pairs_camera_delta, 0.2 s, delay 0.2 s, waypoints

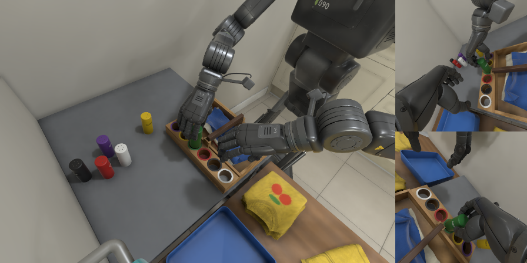R 1 -1 629, -8 62 78, -49 66 -57, 29, tips 15 27 124, 21 71 125, 4 71 125, -12 66 121, -27 68 110. L 101 53 501, -25 57 79, 94 35 4, 55, tips 15 -12 124, 21 -82 125, 4 -82 125, -13 -83 122, -27 -85 109. Base. Camera 608, 8 -62 -78

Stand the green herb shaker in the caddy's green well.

R: position x=-2 y=+1 z=+1 grip=-15 thumb thumb_x=+1 thumb_y=+11 thumb_z=-3 index index_x=+0 index_y=-7 index_z=-2 middle middle_x=+0 middle_y=-4 middle_z=-1 ring ring_x=+0 ring_y=+0 ring_z=+0 little little_x=+0 little_y=+1 little_z=+0 | L: position x=+0 y=+0 z=+0 rotation rx=+0.1 ry=-0.5 rz=-0.7 grip=+1 thumb thumb_x=-1 thumb_y=+0 thumb_z=+0 index index_x=+0 index_y=+0 index_z=+0 middle middle_x=+0 middle_y=+0 middle_z=+0 ring ring_x=+1 ring_y=+1 ring_z=+0 | base forward=+0 left=+0 turn_left=+0.0
